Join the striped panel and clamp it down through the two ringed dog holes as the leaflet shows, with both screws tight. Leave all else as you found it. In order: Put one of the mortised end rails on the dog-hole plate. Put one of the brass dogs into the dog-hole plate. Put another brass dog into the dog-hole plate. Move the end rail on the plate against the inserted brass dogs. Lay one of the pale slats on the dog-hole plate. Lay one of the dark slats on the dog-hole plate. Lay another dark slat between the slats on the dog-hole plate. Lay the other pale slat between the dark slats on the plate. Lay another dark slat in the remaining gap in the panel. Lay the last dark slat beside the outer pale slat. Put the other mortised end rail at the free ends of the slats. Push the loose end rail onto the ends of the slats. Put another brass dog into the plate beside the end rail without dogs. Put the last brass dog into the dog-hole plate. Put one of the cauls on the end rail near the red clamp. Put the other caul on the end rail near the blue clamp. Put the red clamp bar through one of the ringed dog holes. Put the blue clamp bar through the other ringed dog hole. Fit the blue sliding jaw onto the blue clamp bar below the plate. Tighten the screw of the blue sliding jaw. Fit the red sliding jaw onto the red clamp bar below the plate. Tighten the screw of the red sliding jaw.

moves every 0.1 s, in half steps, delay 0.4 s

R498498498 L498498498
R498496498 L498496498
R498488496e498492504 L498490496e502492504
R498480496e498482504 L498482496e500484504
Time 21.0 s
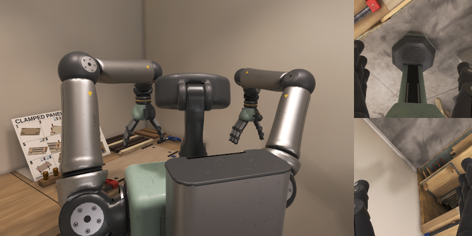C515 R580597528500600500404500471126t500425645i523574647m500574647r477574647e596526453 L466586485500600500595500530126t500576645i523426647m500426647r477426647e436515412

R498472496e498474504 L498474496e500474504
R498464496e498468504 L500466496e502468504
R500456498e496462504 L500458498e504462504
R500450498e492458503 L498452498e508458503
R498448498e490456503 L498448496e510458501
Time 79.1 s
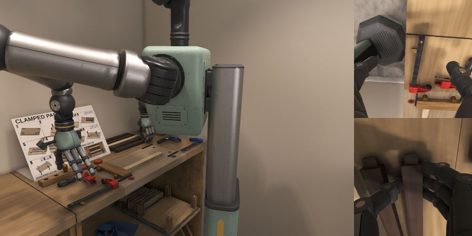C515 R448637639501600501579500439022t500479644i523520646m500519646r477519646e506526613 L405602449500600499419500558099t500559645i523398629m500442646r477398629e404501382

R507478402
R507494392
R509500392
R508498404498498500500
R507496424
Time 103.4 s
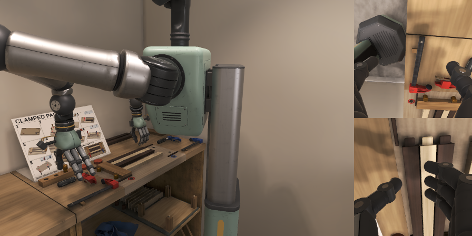C515 R442625599505600502580497440032t500475645i523524647m500524647r477524647e503524613 L405602449500600499419500558099t500559645i523398629m500442646r477398629e404501382

R451502595502500504500
R451504597502502504500e435502488
R453504595502502504500e429502481
R454502593504500506500
R458504587
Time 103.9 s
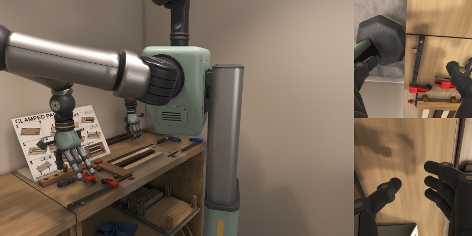C515 R429626626502600502580499440032t500474645i523524647m500524647r477524647e493525612 L405602449500600499419500558099t500559645i523398629m500442646r477398629e404501382

R467502572502502502500
R475498550
R488496525
R498496506
R504496500502500502500
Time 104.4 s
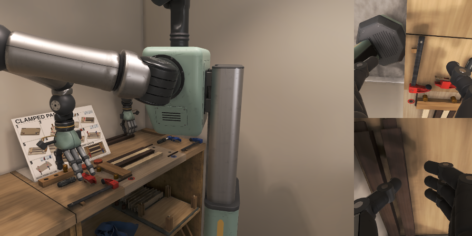C515 R417629650499600501579502439032t500474645i523524647m500524647r477524647e471528605 L405602449500600499419500558099t500559645i523398629m500442646r477398629e404501382

hold
hold
hold
hold
R504496494
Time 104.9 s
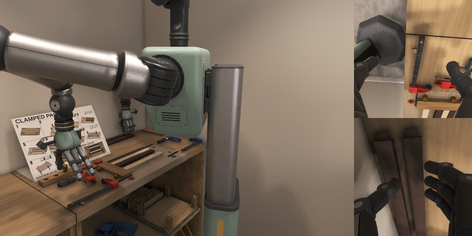C515 R415629654498600502579503439032t500474645i523524647m500524647r477524647e466530602 L406602449500600499419500558099t500559645i523398629m500442646r477398629e404501382

hold
hold
hold
hold
R507518490
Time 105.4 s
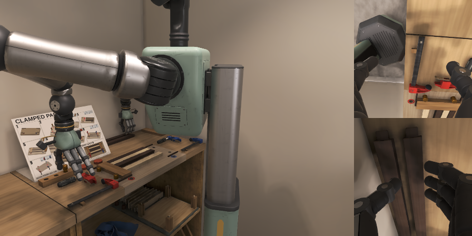C515 R415628654498600502579503439032t500474645i523524647m500524647r477524647e466530602 L405602449500600499419500558099t500559645i523398629m500442646r477398629e404501382

R511538487500502498500
R511534489
R507520492
R509510493
R509506493
hold
